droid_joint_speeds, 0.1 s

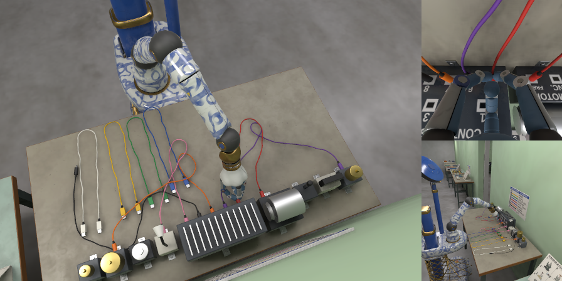R joints -12 34 6 87 -27 29 -23, 687 146 50, 54 -1 -84, 42 87 27, 9, tips 0 -7 143, 7 7 146, 18 -10 95. Torso joints 401. Base. Camera 866 -42 1086, -37 16 -92, 34 94 2

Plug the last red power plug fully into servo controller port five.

[0.03, 0.05, 0.02, -0.09, 0.02, 0.03, -0.04, 0.92, 0.000, 0.000, 0.000, 0.000, 0.000, 0.000, 0.000, 0.000, 0.000, 0.000, 0.000, 0.000, 0.00]
